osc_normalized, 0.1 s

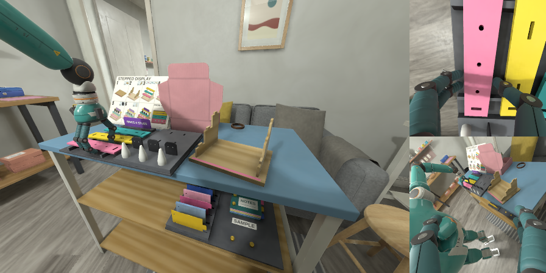R 382 -94 412, -8 83 -55, 88 -20 -43, 126, tips 0 -75 146, 12 74 147, -12 74 147. L 211 633 31, -1 0 -100, 88 47 -1, 53, tips 0 35 145, 12 -34 147, -12 -34 146. Base. Head 46 23. Camera 172 66 251, 64 66 -40, 72 -70 0

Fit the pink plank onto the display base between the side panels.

[0.000, 0.000, 0.000, 0.000, 0.000, 0.000, -1.00, 0.000, 0.000, 0.000, 0.000, 0.000, 0.000, 0.000, 0.000, 0.000, 0.000, 0.000, 0.000, 0.000, 0.000, 0.000, 0.49, 0.000, 0.000, 0.000, 0.000, 0.000, 0.000, 0.000, 0.026, 0.001, 0.000, 0.000, 0.000, 0.000, 0.000]
